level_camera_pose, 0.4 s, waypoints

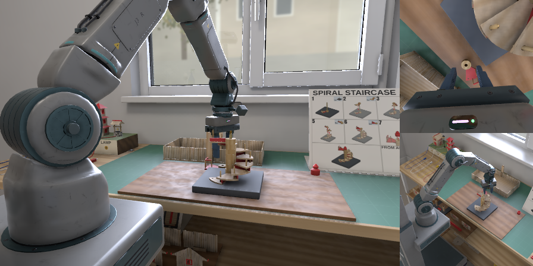R 72 206 825, 0 100 0, -77 0 -64, 46. Base. Camera 272, 0 17 99, 100 1 0
R518552456500600500423500436046 B500500500

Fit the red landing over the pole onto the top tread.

R518562456500600500423500436046
